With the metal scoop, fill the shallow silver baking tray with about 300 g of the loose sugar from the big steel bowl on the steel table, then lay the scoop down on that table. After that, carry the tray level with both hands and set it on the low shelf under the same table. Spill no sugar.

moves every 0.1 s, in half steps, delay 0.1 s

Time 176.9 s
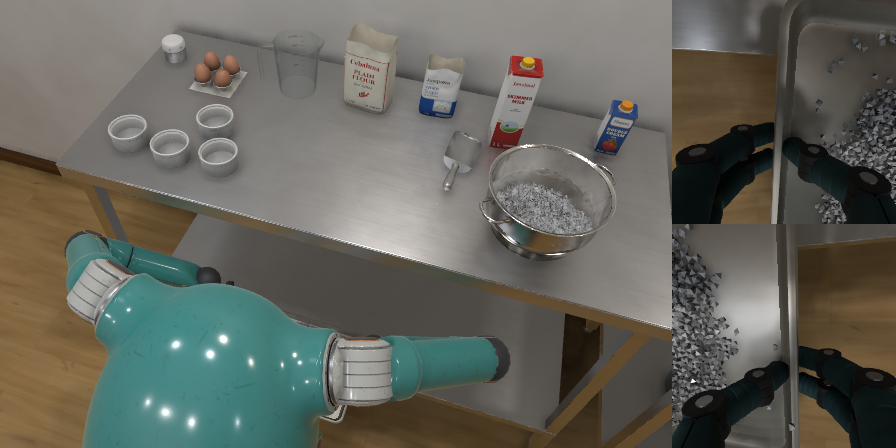C551 R518863405483598505593518468001t500496644i512514646m488514646e579759374 L432864447517598494593482469002t500508644i512488647m488488647e362764444

R499536503e502548493 L505538496e500548500
R499536503e502548493 L505538496e500548500
R498538501e502550493 L505540496e499550498
R498538501501500497500e500552494 L506540498e499550498
R496538501e500552494 L505540496e500550500
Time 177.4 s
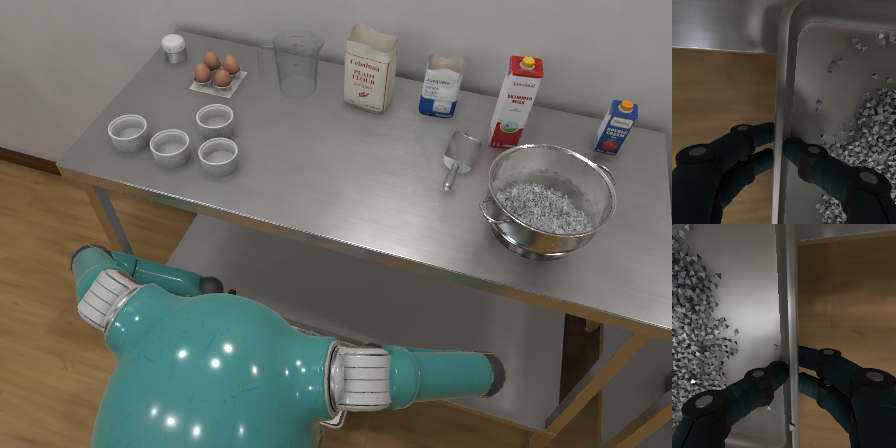C551 R518874405483598505593518468001t500496644i512514646m488514646e580773372 L432875447517598494593482469002t500508644i512489647m488488646e361777443

R499538503e503552495 L505540496e500550500
R498538501e503550495 L505538496e498550501
R499538503e502552493 L505540496e500552500
R499536503e502552493 L505538496e498550501
R499534503e503550495 L506536498e498550501
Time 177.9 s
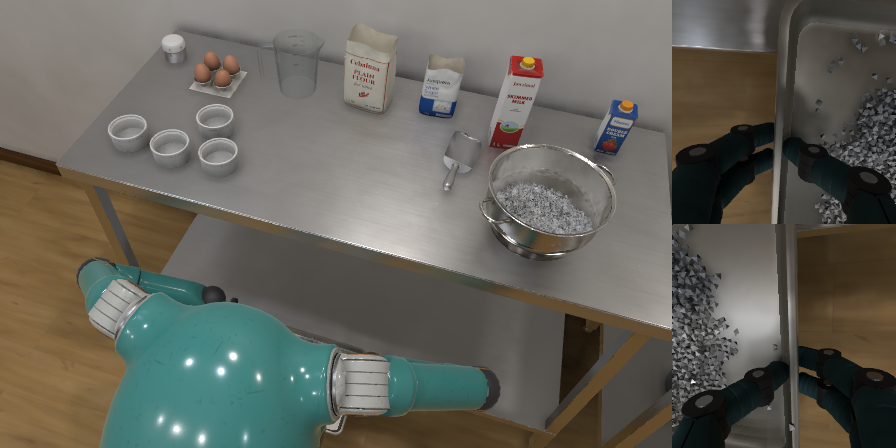C551 R518887405483598505593518468001t500496644i512514646m488514646e580789370 L432888447517598494593482469002t500508644i512488647m488488646e360792443

R496536501e503552495 L503538497e498552501
R497538503e502554493 L503538497e498552501
R499536503e503554490 L505538496e497552499
R499532503e502552489 L506534498e496552499
R499524503e505548490 L506526498e494548502
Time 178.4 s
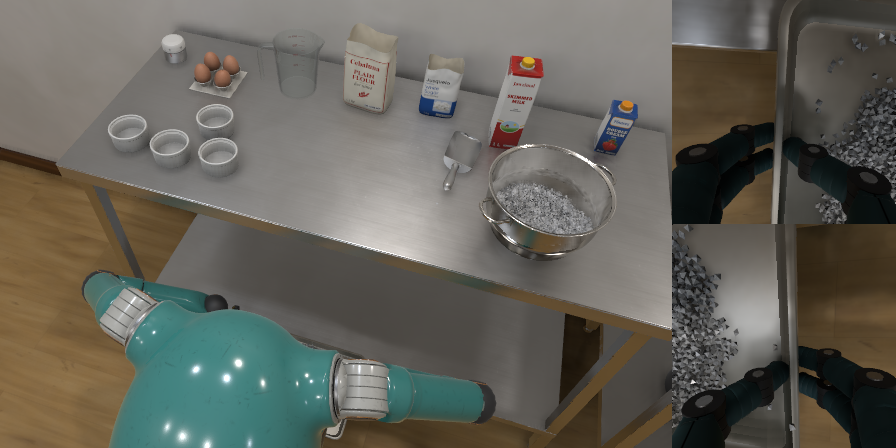C551 R518897406483598505593518468001t500496644i512514646m488514646e581801368 L432898448517598494593482469002t500508644i512488647m488488646e359803443

R499516503e505540490 L506516498e494540500
R499508503501500497500e501530489 L505508496e497528497
R499500503e496516489 L506500498502500499500
Re496506493
hold
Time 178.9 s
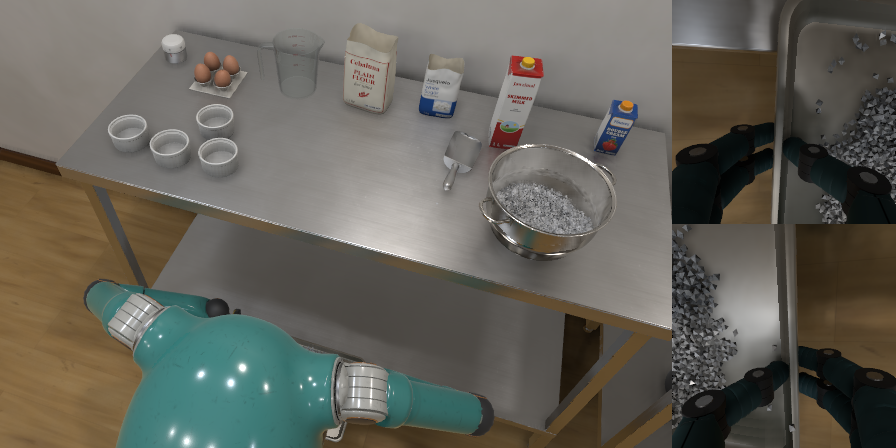C551 R518902406484598505593517468001t500496644i512514646m488514646e582810365 L433903448517598494593482469002t500508644i512489646m488488646e357812443

hold
hold
R499496509 L507498502499500503500
R503496520 L512500511
R508496537 L518500530499502503500
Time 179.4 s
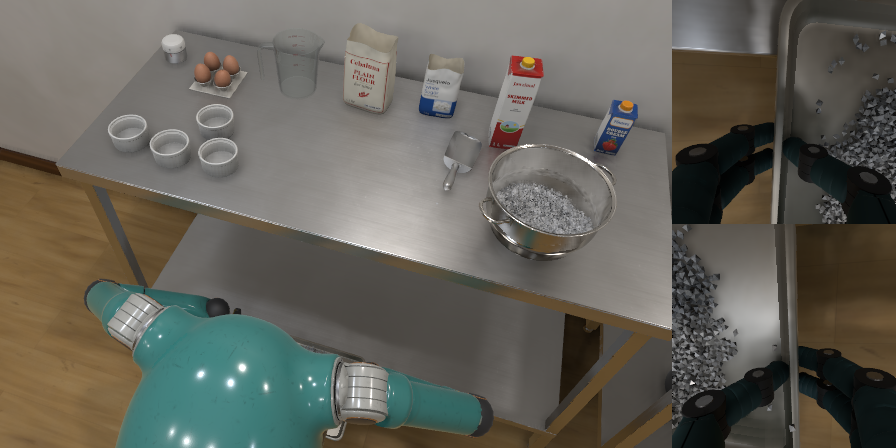C551 R519901407484598505593517468001t500496644i512514646m488514646e581810365 L433903449517598495594483469002t500508644i512488647m488488646e357811443

R514498552 L524500547
R520498571 L530498564
R523498581 L533498573
R523498587 L535498579
R523498585 L533500580
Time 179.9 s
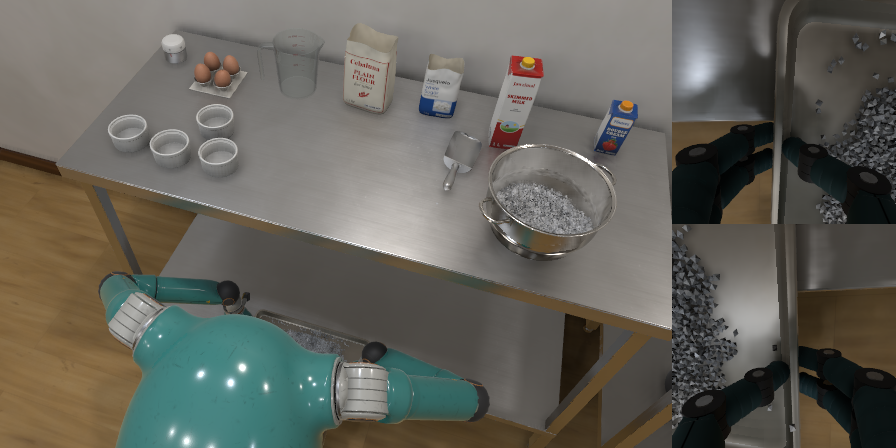C551 R524902423483598505593517468001t500496644i512514646m488514646e580809373 L439903465516599494593483469002t500507644i512488647m488488646e365812449

R526498588502498499500 L536498581
R525498587 L536498581
R526498588 L536498583
R523498585499500498500 L535498579
R522498583 L534500577
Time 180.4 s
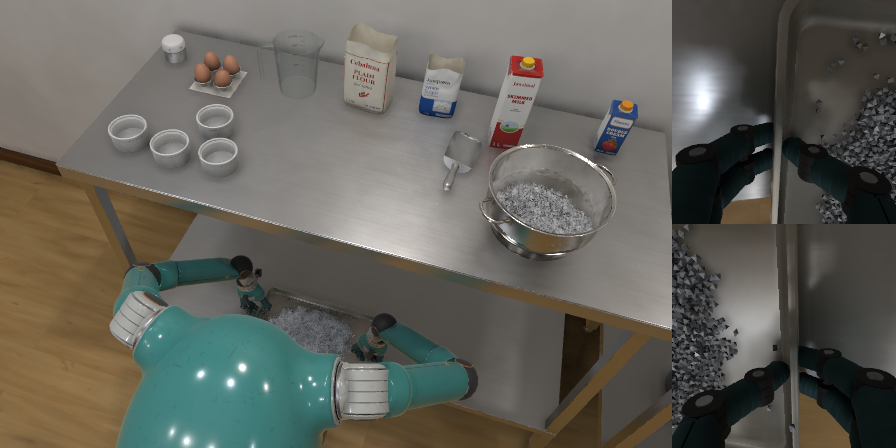C551 R532903446483598506593518468001t500496644i512514646m488514646e576809386 L446904488516599494594483469002t500507644i512488647m488488646e379812456

R521500581 L534502575502500499500
R520506571 L531506566
R514510561 L527510554
R508512544 L521514537
R504514530501498497500 L517514524
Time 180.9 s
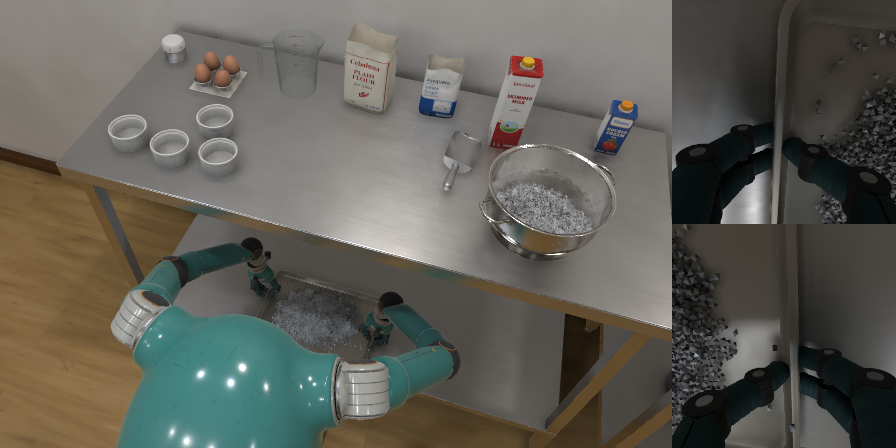C551 R538905464483598505593518468001t500496644i512514646m488514646e568811398 L452907506516599494594483469002t500507644i512489646m488488646e397812461

R501512516 L512514511
R498510507 L511512502
R497506503 L509508497
R494502502 L508504497
hold
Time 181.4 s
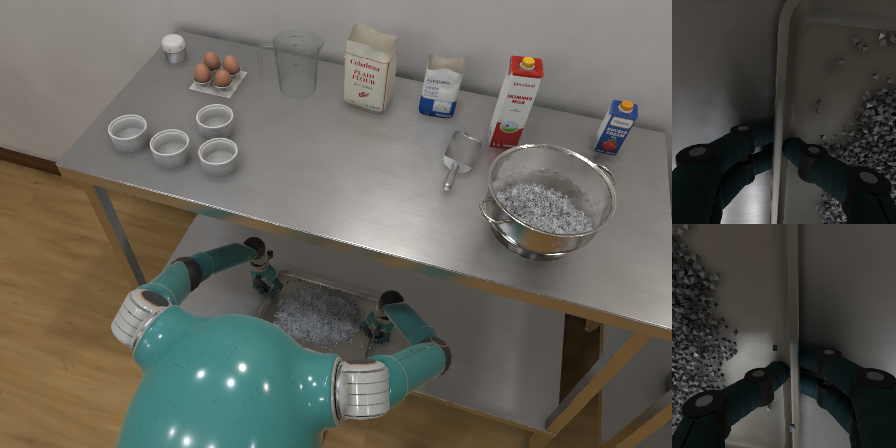C551 R539909467483598506593518469001t500496644i512514646m488514646e564813401 L453910508516599495594483469002t500507644i512489646m488488646e406813461

hold
R496500501 L507502496
R496502501 L507504496
R494504502
L507506496
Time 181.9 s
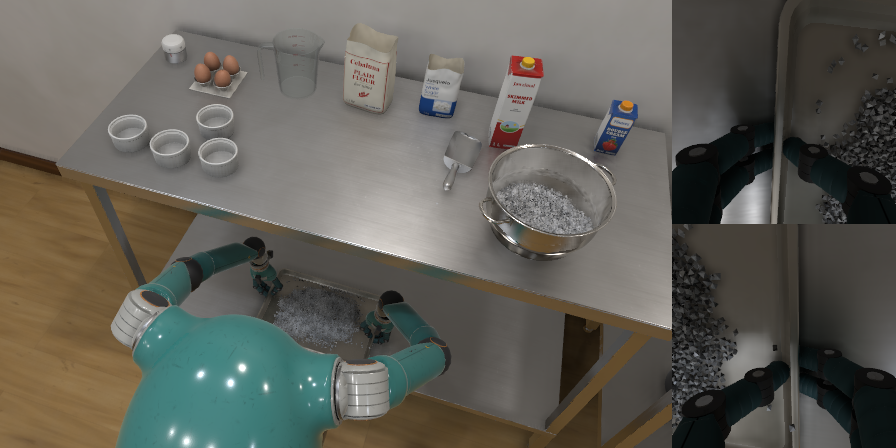C551 R539909467483598506593518469001t500496644i512514646m488514646e563813401 L453910509516599495594483469002t500507644i512489646m488489646e406813461

R494506502
hold
hold
R498504501t500504498i500490496m500490496 L505506496t500495498i500509496m500510495
R500500500t500499500i500499500m500499500 L503502497t500501500i500501500m500501500
R500498500t500498500i500501500m500501500 Lt500502500i500499500m500499500
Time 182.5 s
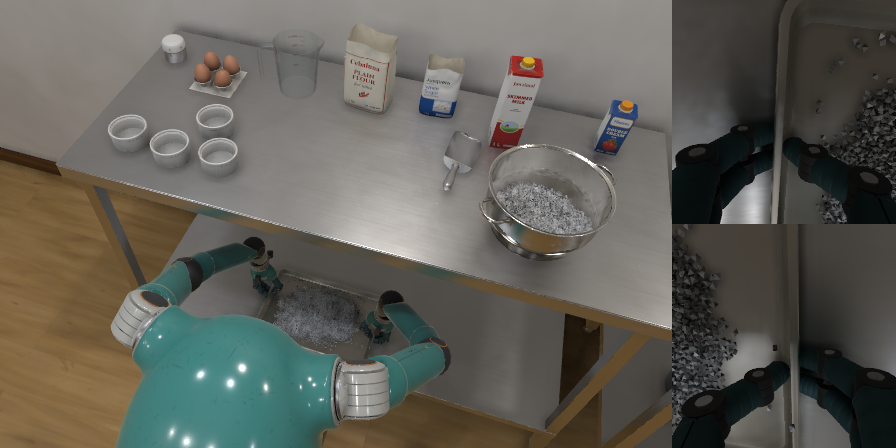C551 R539909467483598506593518469002t500496643i512514646m488514646e563813401 L453910509516599495593483469002t500508644i512488646m488488646e407813461

Rt500497500i500503500m500503500 L501500496t500503500i500498500m500498500
R502498499t500496501i500503500m500503500 L501500496t500504500i500496500m500497500
R502496499t500488501i500508500m500508500 L499500496t500509501i500493500m500493500
Rt500485502i500511500m500511500 L499498498t500512501i500489499m500489499
R502496499t500492501i500505500m500506500 L497498499t500506501i500493500m500493500
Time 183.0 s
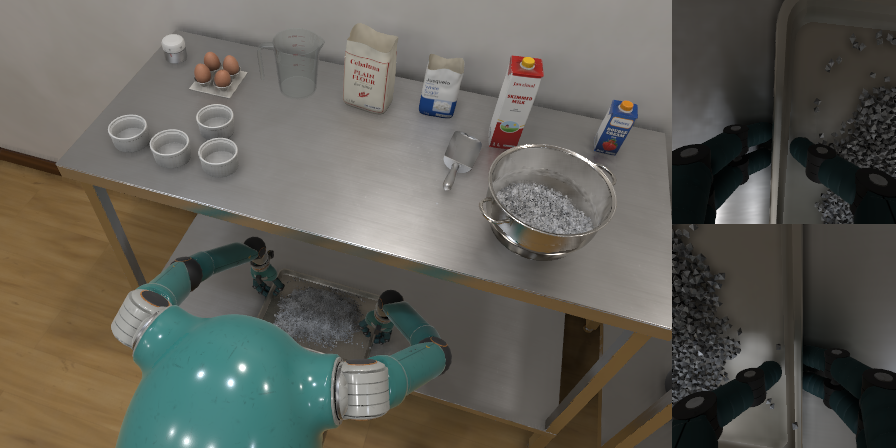C551 R539908467483598506593518469018t500487645i512522647m488522647e564813401 L453910508516599495593483469016t500515644i512482647m488482647e406813461

R501492497t500488501i500509500m500509500 L498492501t500511501i500490500m500491500
R501484497t500490500i500504500m500504500 L499484498i500494500m500495500
R501470497i500501500m500501500 L499472498i500496500m500496500
R501458496 L494460496t500504500
R501448483 L487450486t500502500
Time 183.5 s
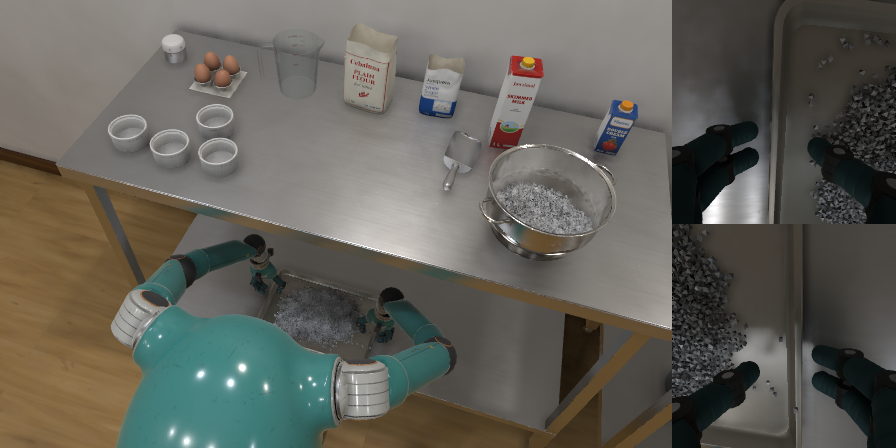C551 R539903466484599506594517469041t500472645i512529647m488529647e566811401 L453905508516599495594483469039t500528646i512472646m488472646e402811462

R499444465 L478444472
R500444443 L467444452
R500446424 L456446439
R498448412e556456441 L450450428
R497452410e552454440 L447452425
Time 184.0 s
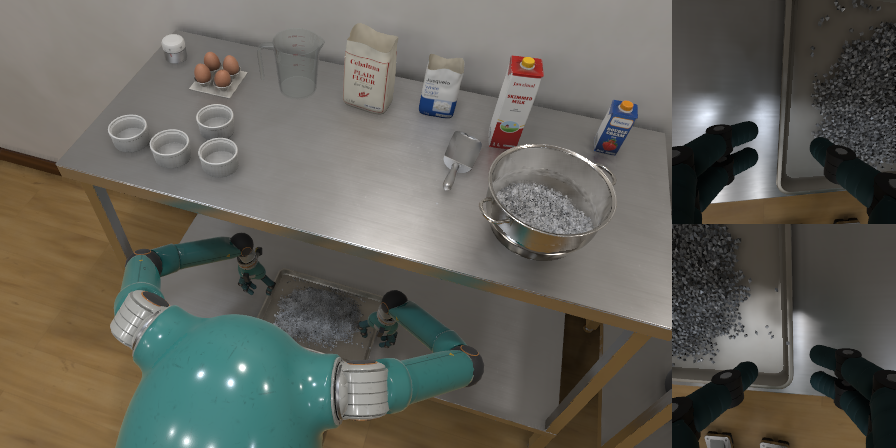C551 R539889452484599506594517469040t500471645i512528647m488528647e579802391 L445890497516599495594484469040t500529646i512472646m488472646e380806462

R497458417e543458445 L451458430
R497464429499500503500 L461464439
R498474450 L473474458
R500484468 L483484474
R499492485 L492492488
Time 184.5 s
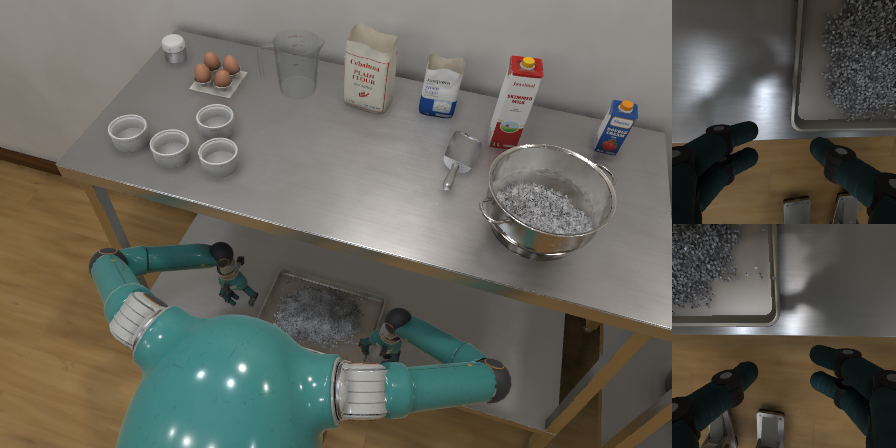C551 R538879434484598506593517469040t500471645i512528647m488528647e589792377 L434881481516599495594483469040t500529646i512472646m488472646e361798457

hold
hold
L500502500
R500500500
hold
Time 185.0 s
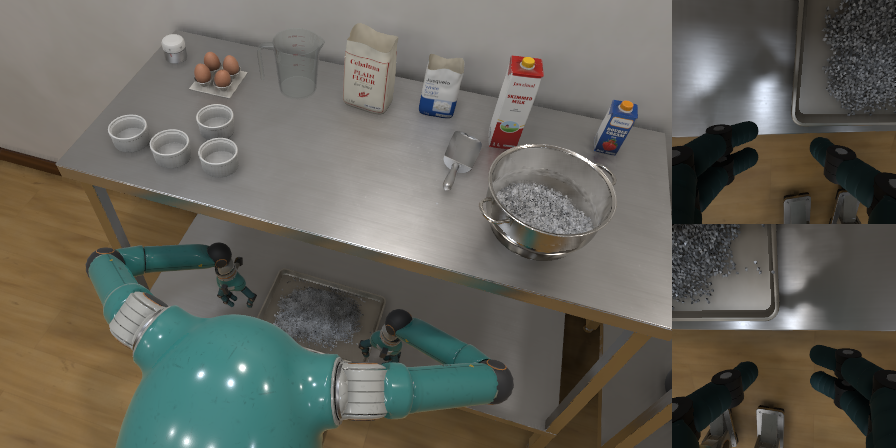C551 R538878433484598505593517469040t500471645i512528647m488528647e590791376 L433880480516599495593483469040t500529646i512472646m488472646e359797457

hold
hold
hold
hold
hold
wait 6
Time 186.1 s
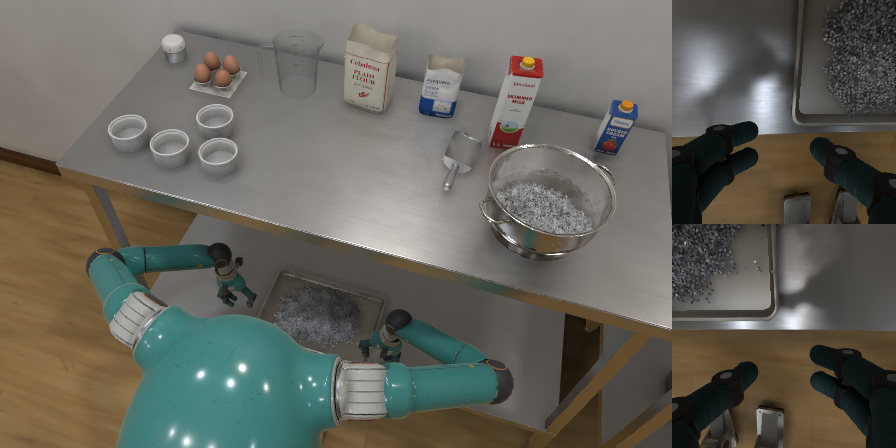C551 R538878433484598505593517469040t500471645i512528647m488528647e590791376 L433880480516599495593483469040t500529646i512472646m488472646e360797457

hold
hold
hold
hold
hold
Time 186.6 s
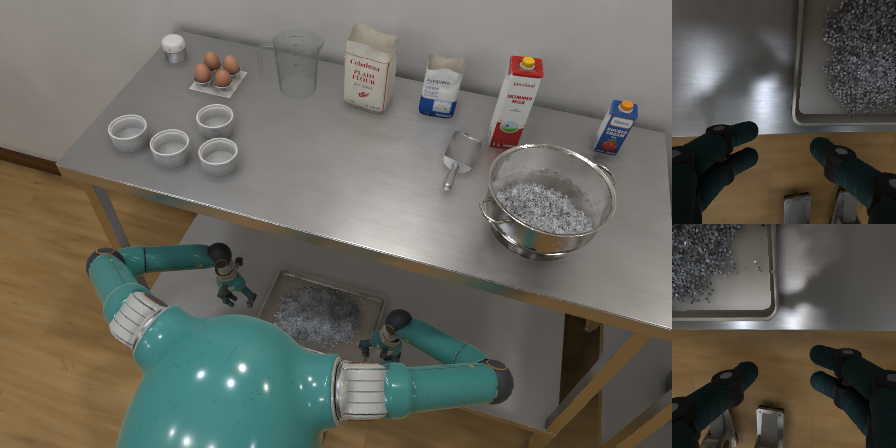C551 R538878433484598505593517469040t500471645i512528647m488528647e590791376 L433880480516599495593483469040t500529646i512472646m488472646e360797457

done
